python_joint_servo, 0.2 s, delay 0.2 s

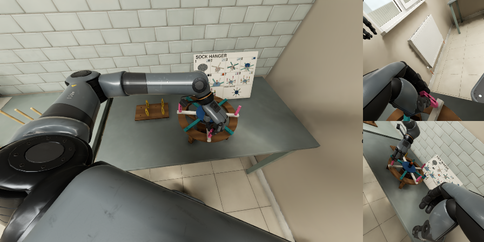R joints 56 130 -56 116 149 -60 -56, 421 -419 1152, 1 0 -100, 62 79 0, 38, tips 17 20 124, 26 74 124, 6 74 124, -13 40 67. L joints 60 55 -61 117 107 -61 -43, 428 -3 983, -8 -6 -100, 31 95 -8, 2, tips 16 -36 123, 24 -57 125, 6 -52 123, -14 -43 56. Torso joints 700. Base. Camera 118 25 1445, 55 20 -81, 35 -94 0
right.servo_j([0.976, 2.261, -0.973, 2.024, 2.602, -1.054, -0.972])
right.gripper.move(0.038)
right.move_thumb(0.017, 0.020, 0.124)
right.move_index(0.026, 0.074, 0.124)
right.move_middle(0.006, 0.074, 0.124)
right.move_ring(-0.013, 0.040, 0.067)
left.servo_j([1.044, 0.956, -1.071, 2.048, 1.873, -1.067, -0.746])
left.gripper.move(0.002)
left.move_thumb(0.016, -0.036, 0.123)
left.move_index(0.024, -0.057, 0.125)
left.move_middle(0.006, -0.052, 0.123)
left.move_ring(-0.014, -0.043, 0.056)
torso.move(0.700)
base.move(0.000, 0.000, 0.000)

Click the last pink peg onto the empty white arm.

right.servo_j([0.975, 2.256, -0.972, 2.020, 2.600, -1.055, -0.970])
right.move_thumb(0.017, 0.019, 0.124)
right.move_middle(0.006, 0.075, 0.124)
left.servo_j([1.029, 0.942, -1.087, 2.030, 1.854, -1.058, -0.762])
left.gripper.move(0.000)
left.move_thumb(0.021, -0.055, 0.115)
left.move_index(0.022, -0.038, 0.117)
left.move_middle(0.006, -0.049, 0.122)
left.move_ring(-0.013, -0.043, 0.056)
